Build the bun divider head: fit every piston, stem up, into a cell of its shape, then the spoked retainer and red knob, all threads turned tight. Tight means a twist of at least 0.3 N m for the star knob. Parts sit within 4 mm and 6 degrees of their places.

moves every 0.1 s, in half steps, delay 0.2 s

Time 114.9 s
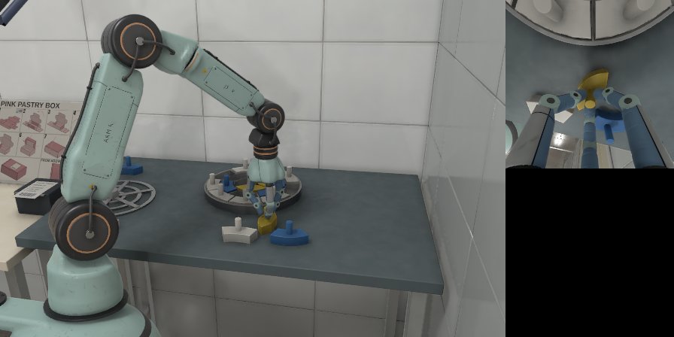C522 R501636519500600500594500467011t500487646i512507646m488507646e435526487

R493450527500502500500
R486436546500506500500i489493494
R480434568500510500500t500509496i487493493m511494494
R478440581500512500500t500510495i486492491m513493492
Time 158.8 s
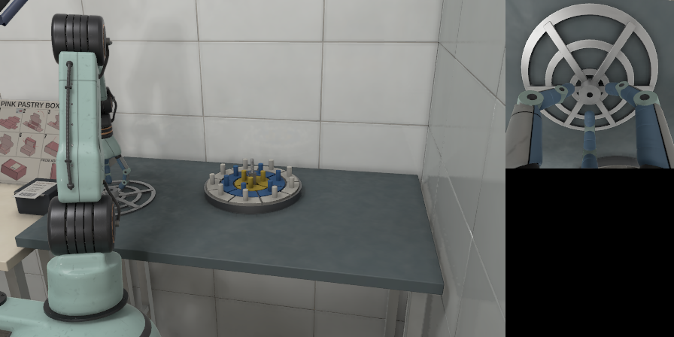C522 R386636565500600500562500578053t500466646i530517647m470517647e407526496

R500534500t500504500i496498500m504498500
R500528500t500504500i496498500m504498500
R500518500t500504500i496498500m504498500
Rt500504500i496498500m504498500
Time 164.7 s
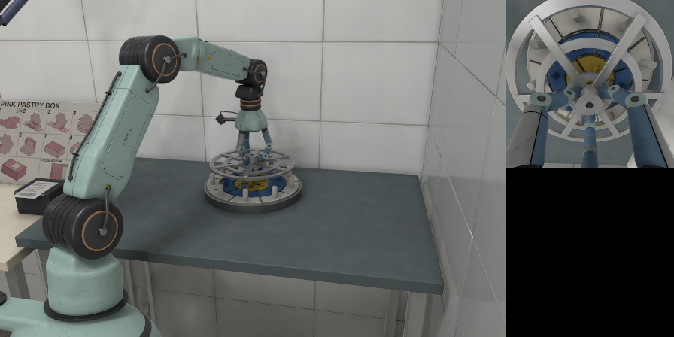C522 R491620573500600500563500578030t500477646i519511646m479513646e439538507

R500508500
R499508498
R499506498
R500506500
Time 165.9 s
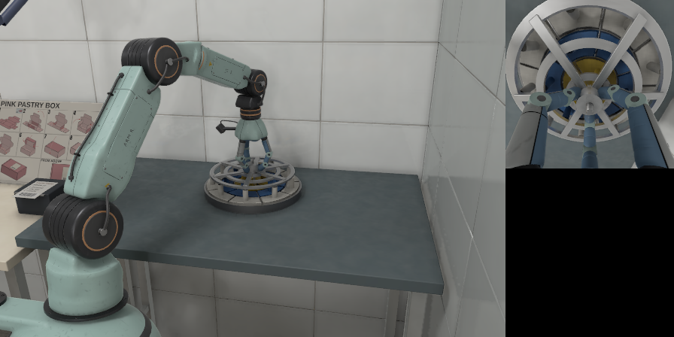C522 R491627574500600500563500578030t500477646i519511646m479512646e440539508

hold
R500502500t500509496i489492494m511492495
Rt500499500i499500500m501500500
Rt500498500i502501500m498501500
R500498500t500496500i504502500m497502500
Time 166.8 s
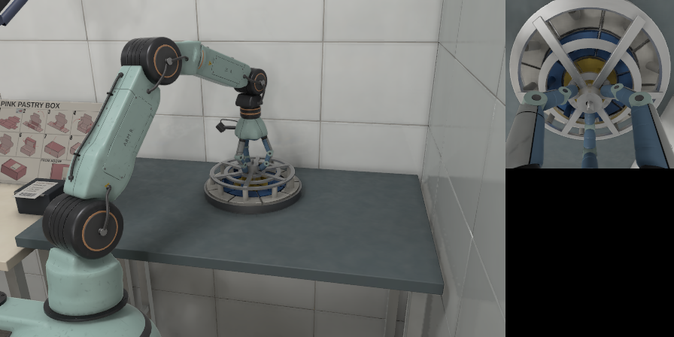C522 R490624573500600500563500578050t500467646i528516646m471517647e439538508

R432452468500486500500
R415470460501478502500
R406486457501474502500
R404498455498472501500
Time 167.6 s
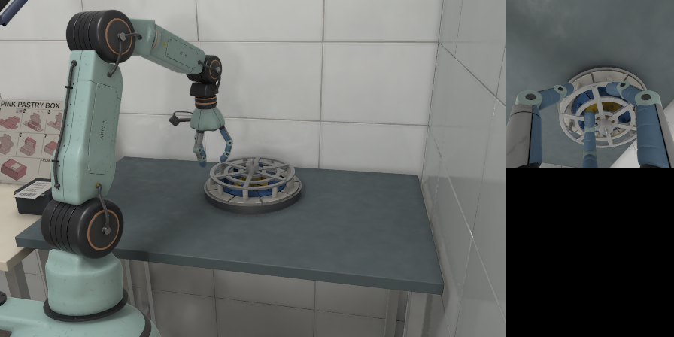C522 R456615557500600500536500593056t500464646i531518646m469518646e418522485

R404502455499472502500
R404504455498472501500
R404504457498472501500
R404504457499470502500
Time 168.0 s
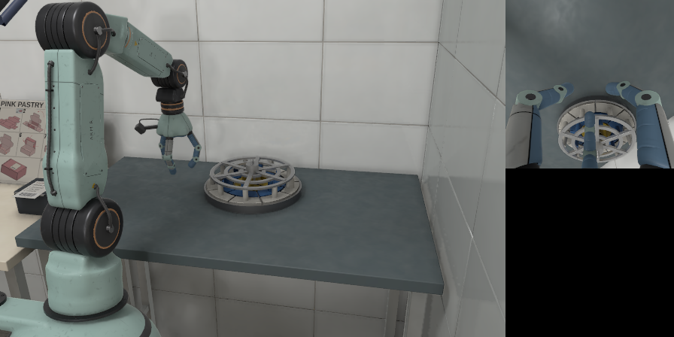C522 R435616547500600500515500599056t500464646i531518646m469518646e411518471

R404504457499472502500
R404504455501472502500
R404502455501470502500
R404502457499472502500
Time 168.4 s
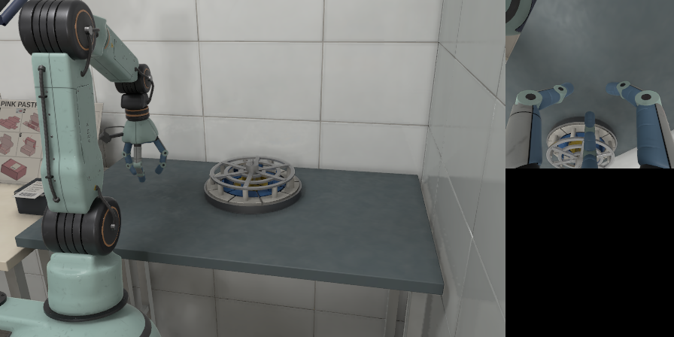C522 R414617537501600500493500600056t500464646i531518646m469518646e412517459

R402504458499472502500
R402506458499470502500
R402506458499472502500
R402510458499472502500
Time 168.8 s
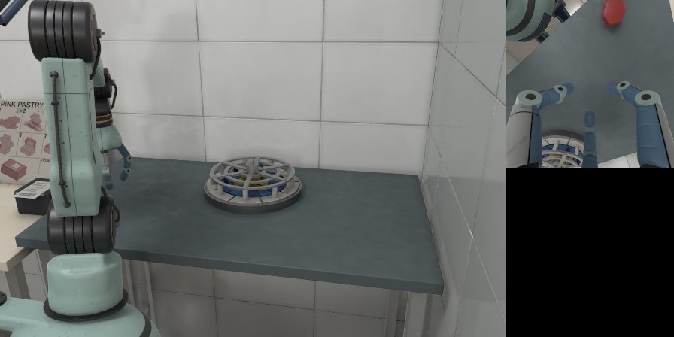C522 R394618528501600501471500596056t500464646i531518646m469518646e419518454

R407522459499474502500
R414536461499478502500
R433550470499486502500
R457554481499494502500
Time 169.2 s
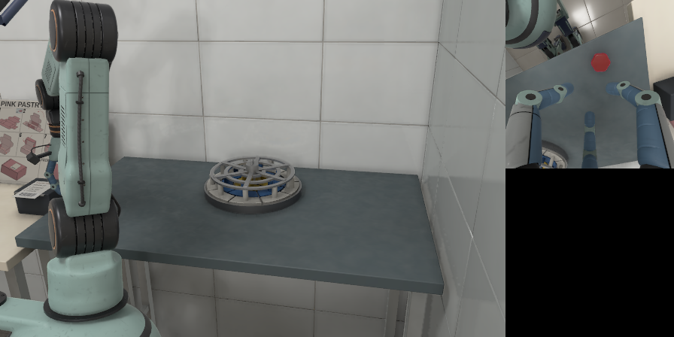C522 R374622518501600501453500588056t500464646i531518646m469518646e423518460

R479544492
R491530498
R498518499
R500508500
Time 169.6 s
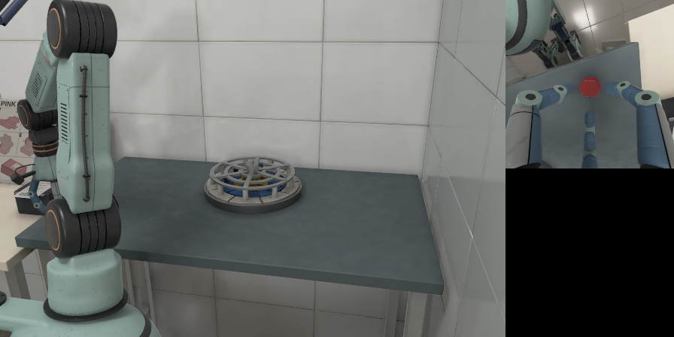C522 R368632516500600500451500587056t500464646i531518646m469518646e419518467

hold
hold
hold
R500516500t500504500i496498500m504498500
R500530500500502500500
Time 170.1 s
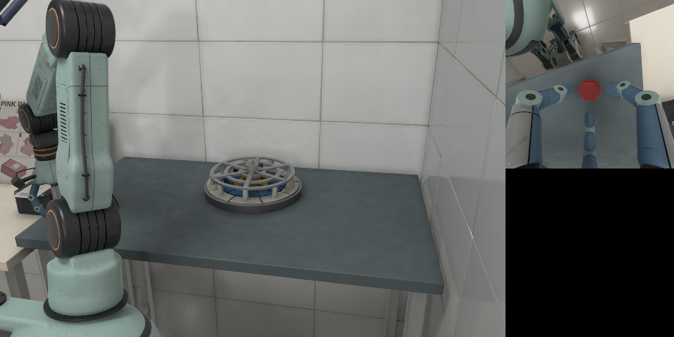C522 R368633516500600500451500587056t500464646i531518646m469518646e418518468

R500532500m504498500
R499528498t500504500i497498500m504497500
R500516500i497498500m504497500
R500506500t500504500i497498500m504498500
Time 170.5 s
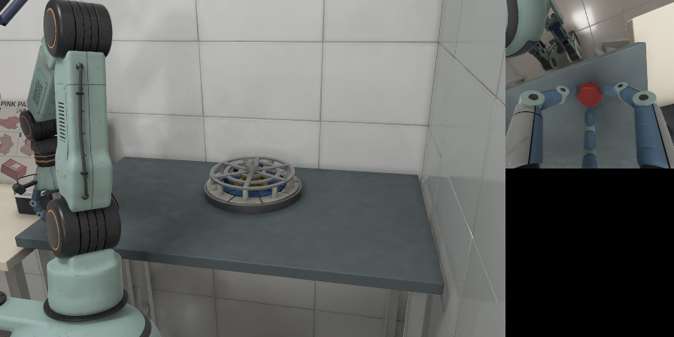C522 R368639516500600500452500588047t500468646i528516646m473516646e415519472

Rt500504500i497498500m504498500
Ri497498500m504498500
Rt500504500i497498500m504498500
Rt500499501i497498501m500499500
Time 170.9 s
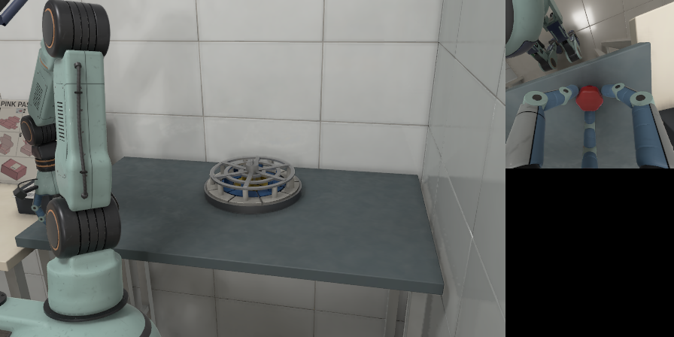C522 R368640516500600500452500588038t500473646i524514646m477513647e415519472

Rt500501500i498499500m503498499
Rt500506498i492496497m509494496
R502498501t500510496i489494495m513493494
R505488503
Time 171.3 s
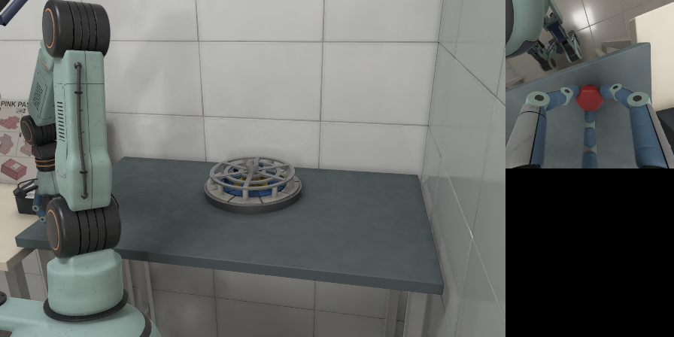C522 R368640516500600500452500588036t500473647i522513647m478512647e415519472

R512476507
R536466517500494500500t500508497m510493495
R561460530500488500500
R578464538500478500500t500509497i489494495m511493495
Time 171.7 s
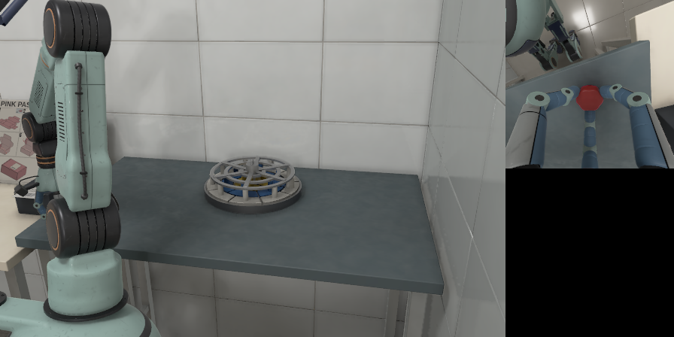C522 R371636517500600500451500587033t500475646i522512646m480512646e417518468

R587470541499468498500t500510496i488493494m513492494
R589476541499464498500t500511495i486492493m514491493
R590478543499462498500t500512495m515491493
R589478541501462498500
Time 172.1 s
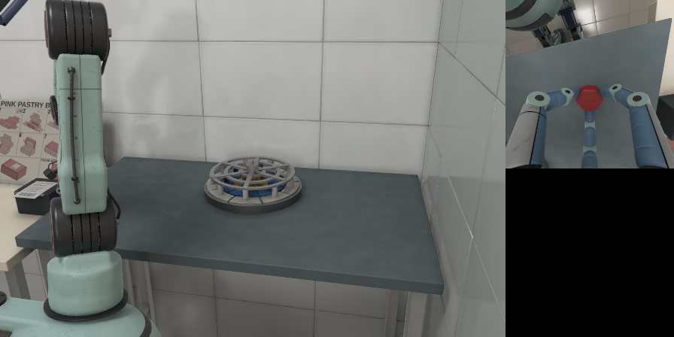C522 R387629525499600499436500577033t500475646i521512646m480512646e417518460

R590478543501462498500
R587480541499462498500
R590480543499462498500
R591480542501462498500
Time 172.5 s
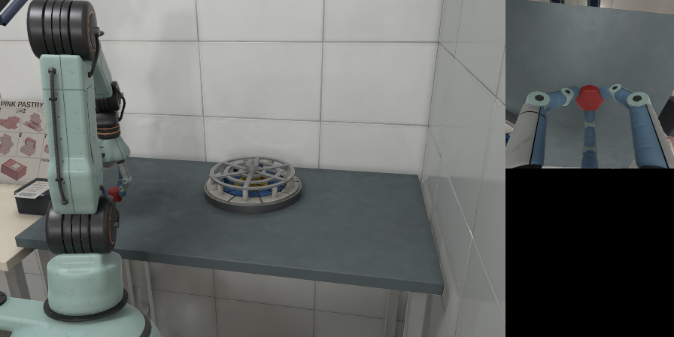C522 R406624534499600500417499556033t500475646i521512646m480512646e413517461

R590480543501462498500
R587480541499462498500
R590480543499462498500
R590480543499462498500
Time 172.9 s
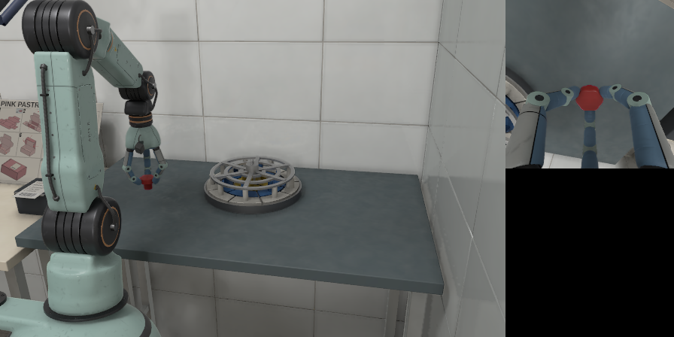C522 R425620543499600500405499531033t500475646i521512646m480512646e411518469

R587480541501462498500
R590480543502462499500
R587480541500464500500
R589480541499462498500
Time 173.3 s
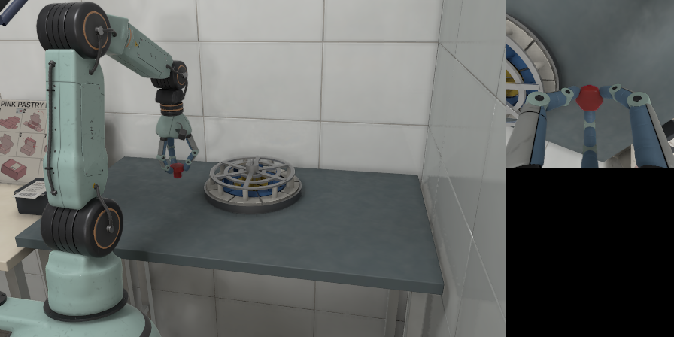C522 R444615552499600500400499502033t500475646i521512646m480512646e415520480

R587482541501462498500
R587480541502462499500
R587480541500464500500
R590482543499466498500
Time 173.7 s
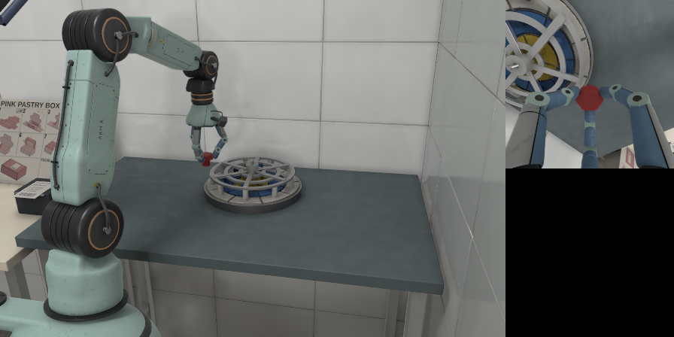C522 R463611561499600500403499474033t500475646i521512646m480512646e423525491

R590488543501468498500
R582498537502476499500i486491493m514490493
R567508530500486500500
R543514519
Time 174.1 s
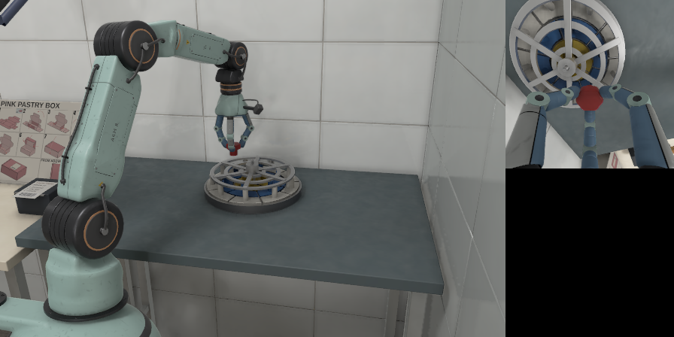C522 R482607570499600500413499451033t500475646i521512646m480512646e434533502

R519518509t500510496i489492494m512492494
R505514503501500498500t500508497i491494496m510493496
R501508502
R500504500i491494496
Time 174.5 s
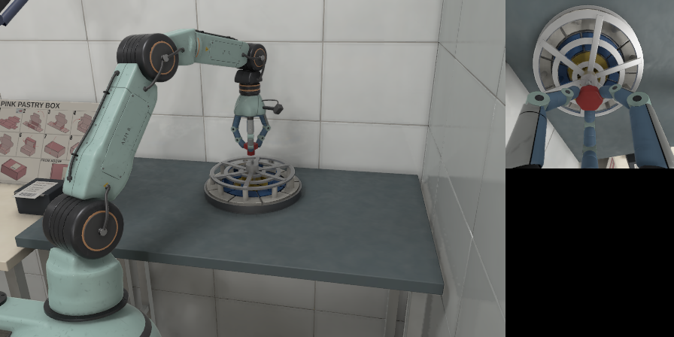C522 R490610574499600499415499448033t500475646i521512646m479512646e439537506

R500504500
hold
hold
hold
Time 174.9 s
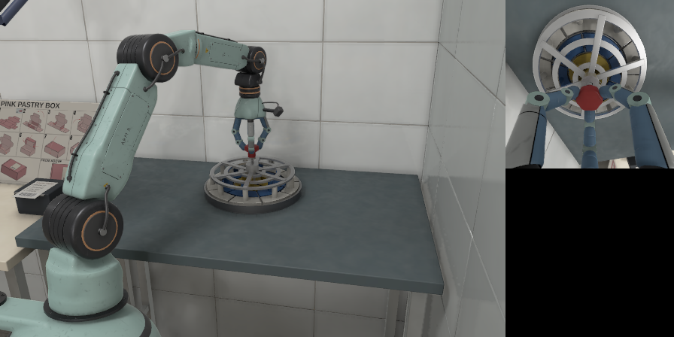C522 R491611574500600499415500448033t500474646i522512646m479512646e438537506

R499500498
R501502498502500501500
R501506498
R501508498
R499510498
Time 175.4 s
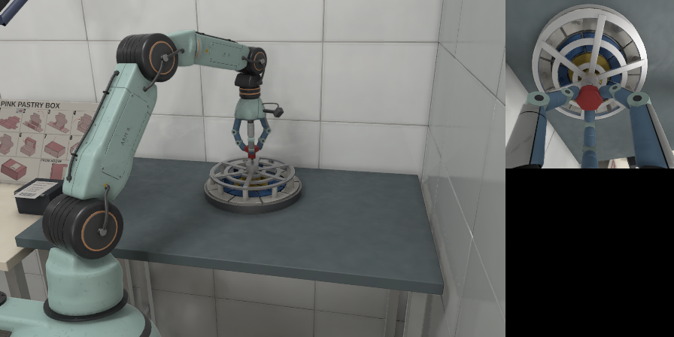C522 R491612573499600501415500448033t500474646i522512646m479512646e438537506

R500510500
R500510500
R500512500
R500508500
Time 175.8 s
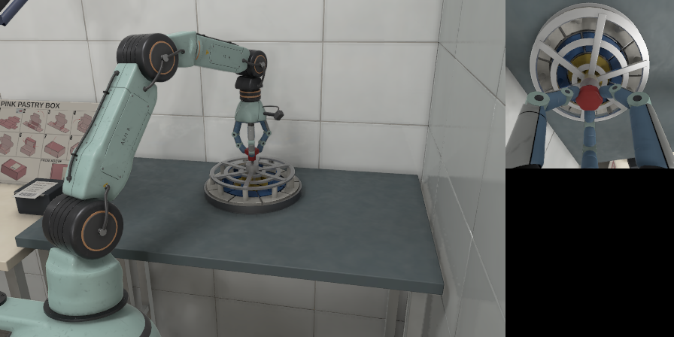C522 R491614573499600501415500448033t500474646i522512646m479512646e439537506

hold
hold
Rt500510496
Rt500509497i492494496
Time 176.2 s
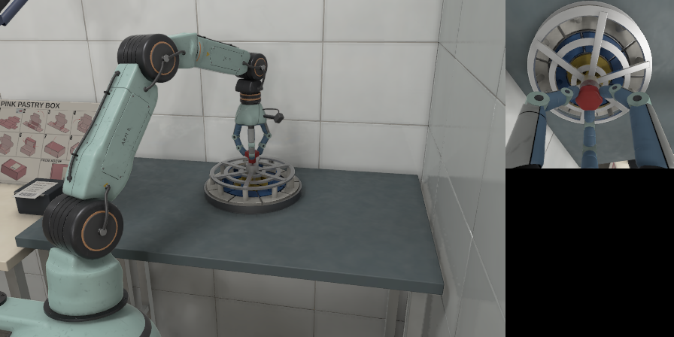C522 R491615573499600501415500448033t500474646i521512646m479511646e439537506

R499500498500508500500t500510496i490493495m512493495
R499502498500524500500t500511496i489492495m513492494
R499502498500552500500t500512496
R499504498500582500500t500511496
R499504498498600501500m512492494
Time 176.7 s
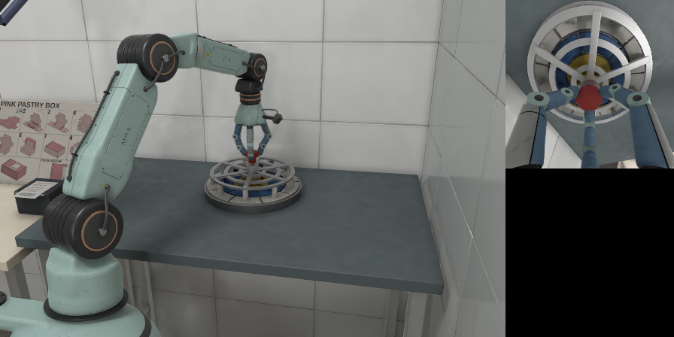C522 R491616573500600501406500465033t500474646i522511646m480512646e439537506

R499504498498606501500
R499504498498606501500
R499502498500608500500
R499502498501608502500
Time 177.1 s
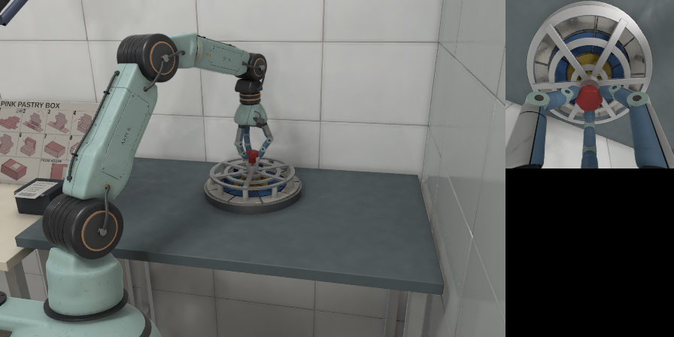C522 R491616574500600501408500539033t500474646i521511646m479511646e439537506

R499504496501608502500
R499502496499608502500
R499502496498608501500
R498502499498606501500
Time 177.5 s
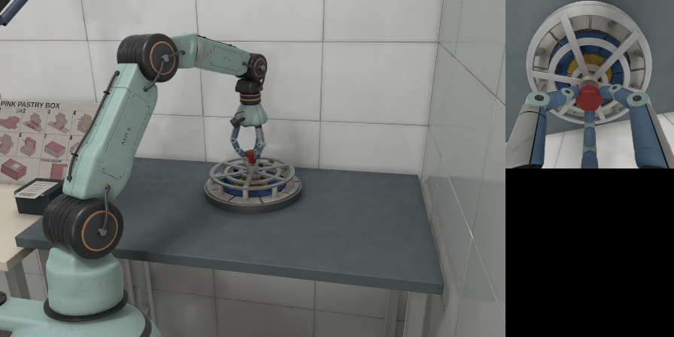C522 R491616574500600501464499593033t500475646i521512646m479512646e439537506

R498504499500606500500
R498504499501606502500
R497502497501606502500
R498504499500608500500
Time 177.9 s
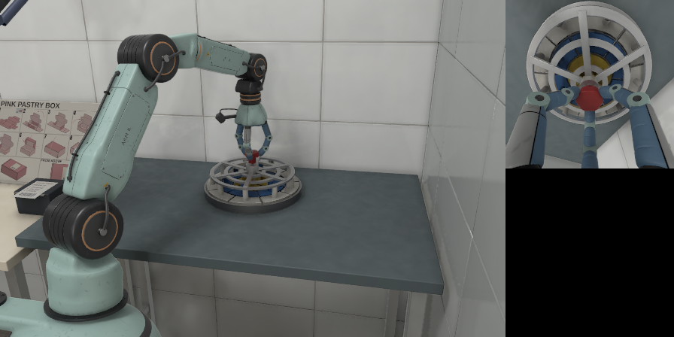C522 R491616574500600501541499591033t500475646i521512646m479512646e439537506

R498504499498608501500m512490494
R498502499499608502500
R498502499501606502500
R498504499500608500500
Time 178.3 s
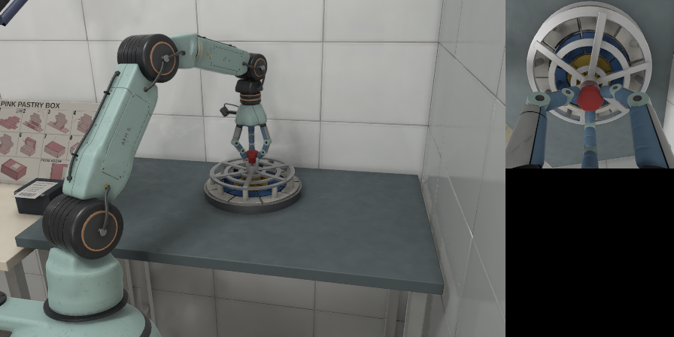C522 R491616573499600500594500535033t500476646i522512646m480513646e439537506

R498504499500610500500
R498502501500608500500
R498502501500606500500
R498502501500608500500
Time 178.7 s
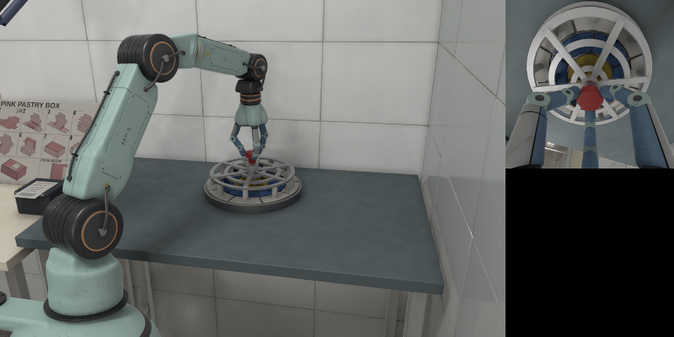C522 R491616573500600501591501458033t500475646i522512646m480513646e439537506

R498504501501608502500
R498504501501608502500i488493495m510490495
R498502501498606501500
R498502501498604501500
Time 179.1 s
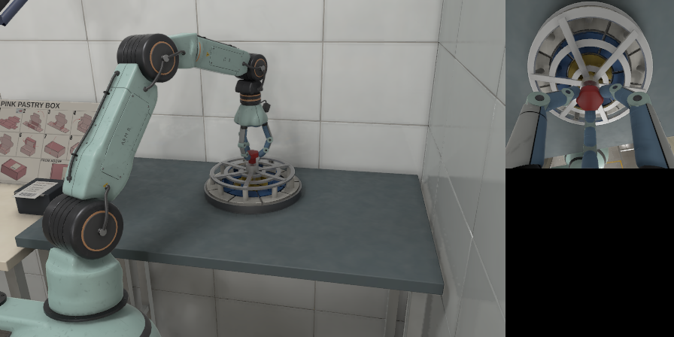C522 R491616573499600501532501405033t500475646i522512646m480512646e439537506

R498504501500606500500
R500504500500584500500
R500502500500540500500
hold
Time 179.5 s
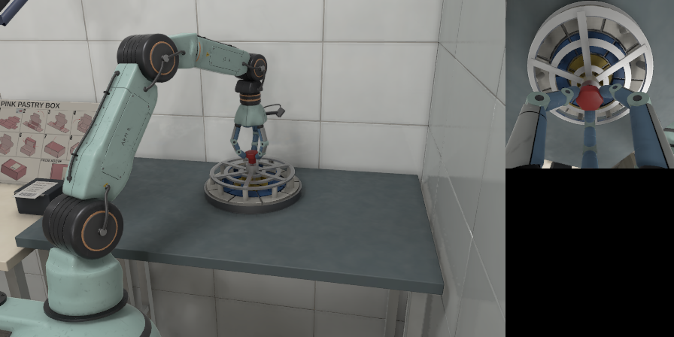C522 R491616573500600501462501408033t500475646i522512646m480512646e439537506

hold
R500504500500496500500t500508497i491495496m508493496
R500504500500490500500t500503499i497498499m503497499
R502502499498472501500t500499500i501500500m499501500
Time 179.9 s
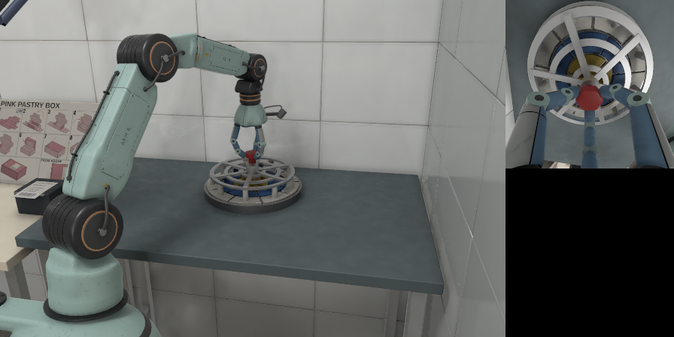C522 R491616573500600501458501409033t500475646i522512646m480512646e439537506

R500502500498452501500t500497500i503501500m498502500
R500504500500424500500t500496500i505502500m496503500
R500502500500404500500m497502500
R500500500500396500500m496502500
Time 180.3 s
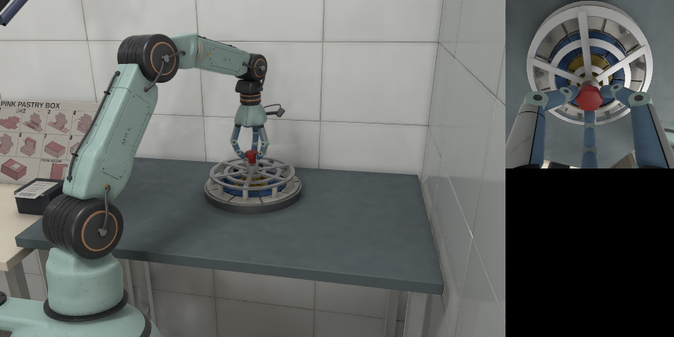C522 R491616573500600500492500400039t500471646i524513646m477513646e439537506

R500500500500394500500t500499500i501501500m497502500
R500500500500394500500t500499500i501501500
R500500500500394500500
R500500500501394502500t500499500
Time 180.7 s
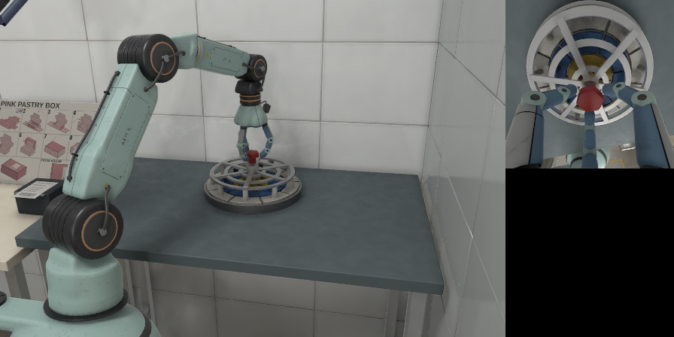C522 R491616573500600500565500424046t500469646i527515646m473516646e439537506

R502500499501392502500i500501500
R502500499500396500500
R500500500500394500500
R498500501500394500500
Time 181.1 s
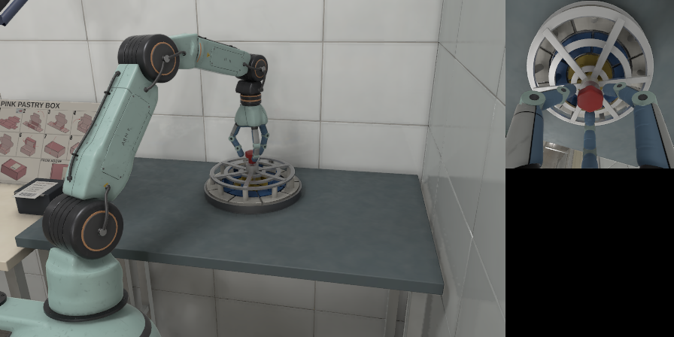C522 R491616573499600500600501494047t500468646i527516646m473516646e439537506

R500500500502394499500
R500500500502394499500
R500500500500396500500
R500500500500394500500
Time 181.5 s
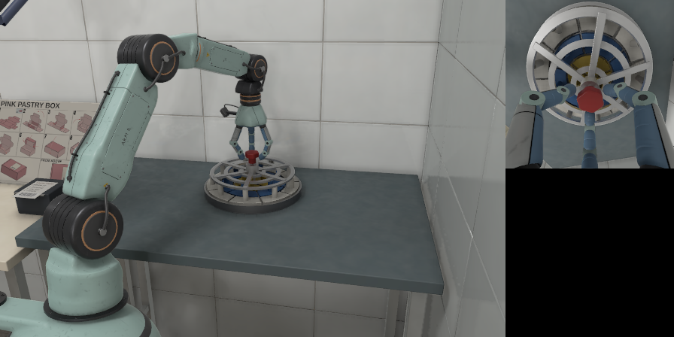C522 R491616573500600501574500567047t500468646i527516646m473516646e439537506

R500500500500394500500
R500500500500396500500
R500500500500394500500
R500500500499394498500
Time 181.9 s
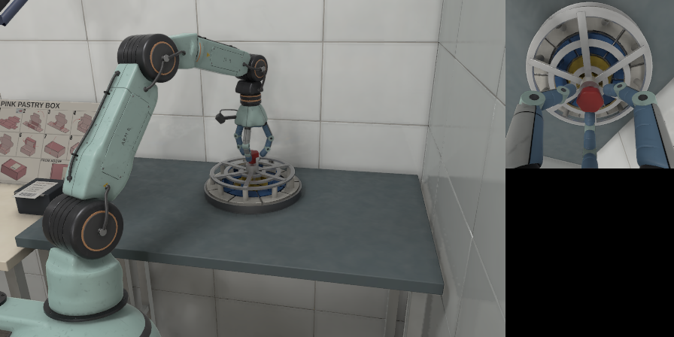C522 R491616573499600501505499600047t500468646i527516646m473516646e439537506

R500500500499394498500
R500500500500392500500
R500500500500394500500
R500500500500396500500
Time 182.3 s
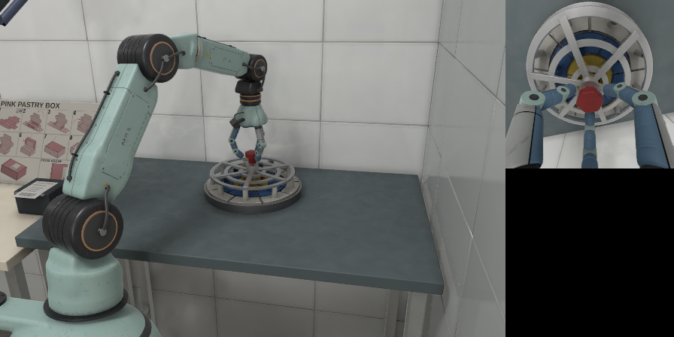C522 R491616573500600501431499573047t500468646i527516646m473516646e439537506

R500500500500394500500
R500500500500392500500
R500500500500392500500
R500500500500396500500
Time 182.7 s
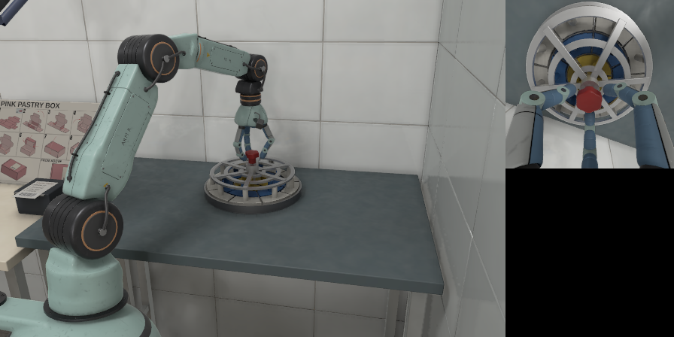C522 R491616573499600500400499502047t500468646i527516646m473516646e439537506

R500500500502402499500
R500500500502438499500
hold
hold
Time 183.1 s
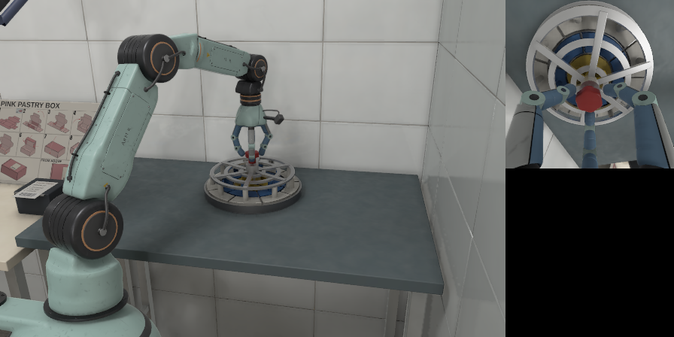C522 R491616573500600501420500440047t500468646i527516646m473516646e439537506

hold
R500500500500504500500t500504500i497498500m504498500
R500500500500510500500
R500500500500528500500m504498500
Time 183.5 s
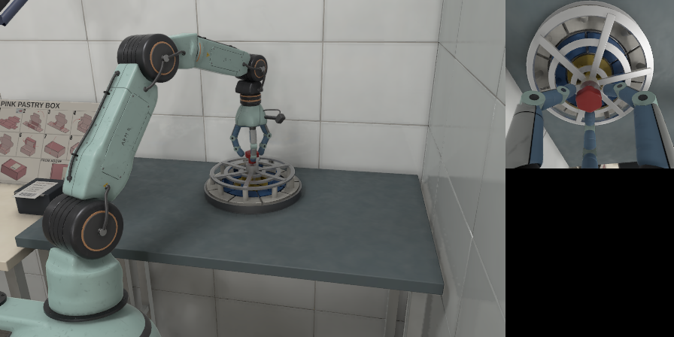C522 R491616573500600501420500440046t500469646i527515646m473516646e439537506

R500500500500548500500t500504500i497498500m504498500
R500500500498574501500i497498500m504498500
R500500500498594501500t500499500m504497500
R500500500500606500500i497498501m499500500
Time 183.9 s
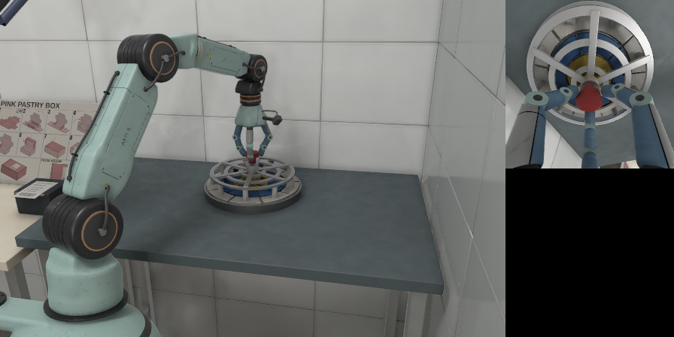C522 R491616573500600501404500471037t500473646i523513646m478514647e439537506

R500500500500608500500i497498501
R502500499500608500500i496498500
R502502499500606500500t500502499i497499498m504496498
R500500500500606500500t500507498i491496496m510493496
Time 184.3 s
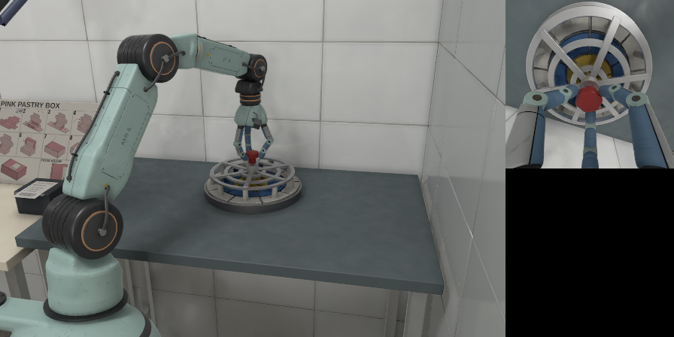C522 R491616573500600501412499548038t500472646i522511647m477515647e439537506

R500500500500608500500t500510497i486494494m515490494
R502500499500608500500t500509497i486494493m515490493
R502500499500606500500i485494494
R502500499500608500500
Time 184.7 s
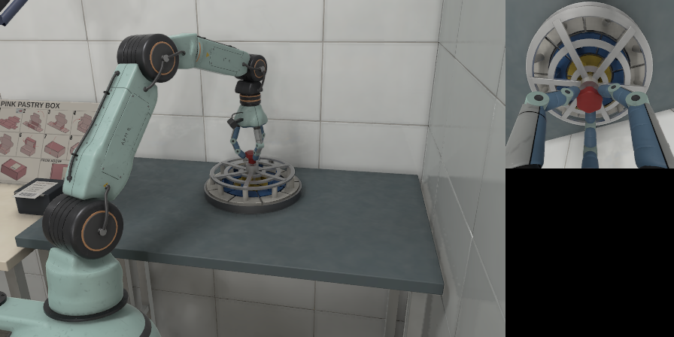C522 R491616573500600501472499596033t500475645i522510646m479514646e439537506

R502500499501606502500i485495494m514490494
R501500498501606502500
R501500498500606500500
R499500498498608501500
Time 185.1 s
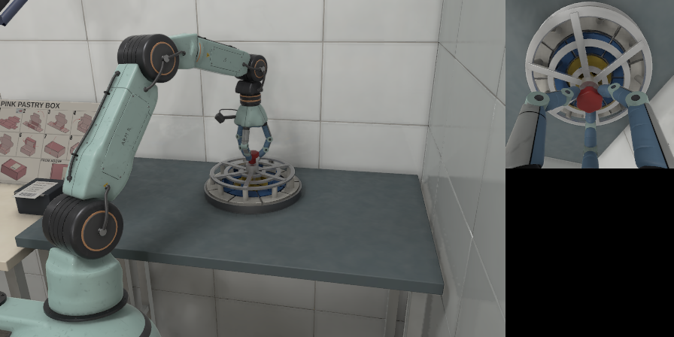C522 R491616573499600501549499587033t500475645i522510646m479514646e439537506

R499500498498608501500
R501500498500606500500
R499500498500608500500
R499500498500608500500i484496494m513489494
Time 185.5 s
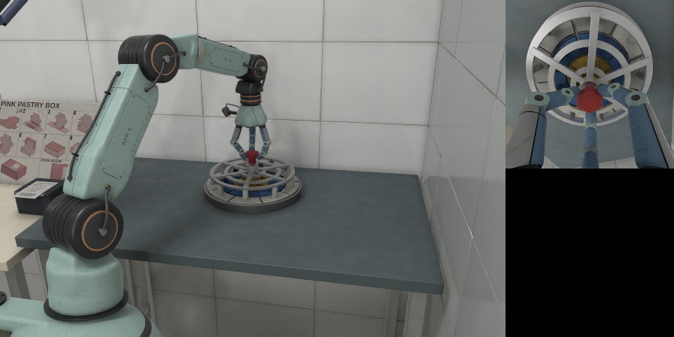C522 R491616574500600501597500526033t500475645i522509646m479514646e439537506

R499500498500606500500
R499500496500608500500
R499500496500606500500
R499500498500606500500
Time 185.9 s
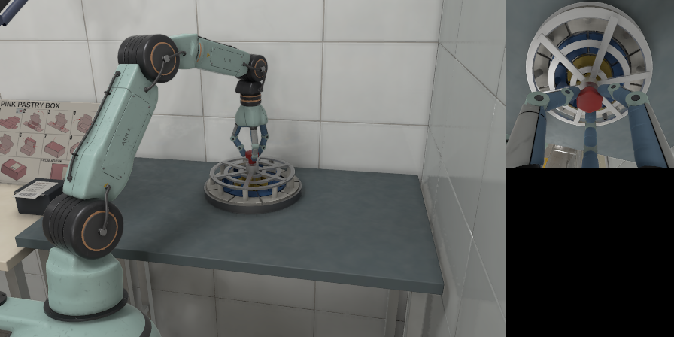C522 R491617574500600501586501448033t500475645i522509646m479514646e439537506

R498500499501606502500
R498500499501606502500i484497493
R498500499498606501500
R498500499498608501500
